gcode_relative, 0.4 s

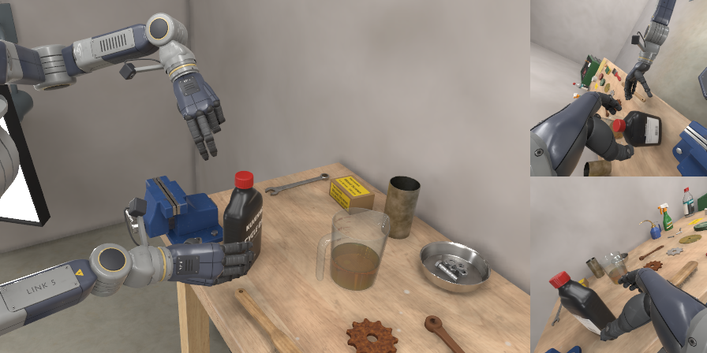R 459 -34 1014, 70 59 -41, 68 -73 11, 91, tips 15 -7 125, 21 100 126, 4 100 125, -13 100 121, -28 99 105. L 488 111 1163, 28 -10 -95, 20 98 -5, 69, tips 15 -5 124, 24 -88 125, 6 -88 125, -10 -41 66, -21 -39 59. Camera 139 -725 1599, 44 75 -49, 87 -49 4

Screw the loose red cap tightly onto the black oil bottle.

T1 G91 G1 X0.7 Y-1.2 Z-1.2
T2 G91 G1 X0.0 Y0.0 Z0.0 A0.0 B0.0 C0.0 S68.4
